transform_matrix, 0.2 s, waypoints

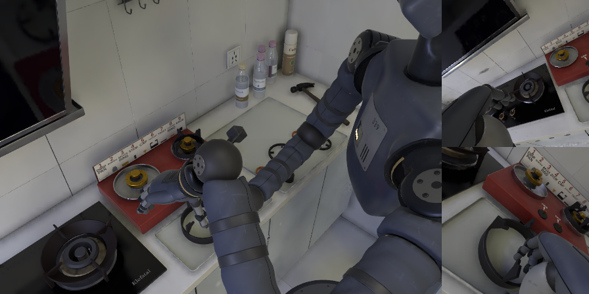R 446 -94 55, 0 0 -100, 80 -60 0, 34, tips 15 13 124, 15 80 125, 7 43 74, -10 40 66, -22 39 59. L 494 150 435, 0 0 -100, -91 41 0, 96, tips 15 12 123, 21 -106 124, 4 -106 125, -13 -107 122, -28 -104 102. Base. Camera 357 603 1026, 8 -73 -67, -100 -8 -3
right matrix: 0.603 0.798 0.003 0.446 0.798 -0.603 -0.001 -0.094 0.001 0.003 -1.000 0.055; gripper: 0.034; thumb: 0.015 0.013 0.124; index: 0.015 0.080 0.125; middle: 0.007 0.043 0.074; ring: -0.010 0.040 0.066; little: -0.022 0.039 0.059
left matrix: -0.407 -0.913 0.004 0.494 -0.913 0.407 -0.001 0.150 -0.001 -0.004 -1.000 0.435; gripper: 0.096; thumb: 0.015 0.012 0.123; index: 0.021 -0.106 0.124; middle: 0.004 -0.106 0.125; ring: -0.013 -0.107 0.122; little: -0.028 -0.104 0.102
base: 0.000 0.000 0.000

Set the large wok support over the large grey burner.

right gripper: 0.026; thumb: 0.015 0.018 0.124; index: 0.015 0.075 0.125
